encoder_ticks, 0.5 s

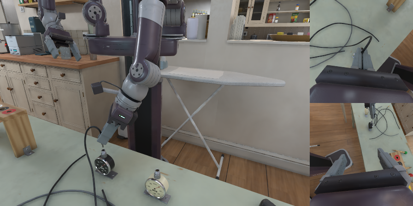R joints 58 1 40 133 64 45 -13, 257 -235 319, 41 55 -73, 90 -36 23, 94. L joints -4 65 18 71 71 33 48, 549 34 130, 15 -53 -83, -96 -29 1, 7. Torso joints 852. Base. Camera 959 248 418, -92 -14 -38, -15 99 0
2707,2065,2505,3558,2772,2564,1904,94,1998,2791,2251,2859,2852,2429,2596,7,852,0,0,2048

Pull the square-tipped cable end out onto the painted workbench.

2707,2065,2505,3558,2772,2564,1904,94,2011,2707,2396,2879,3043,2433,2273,0,852,0,0,2048
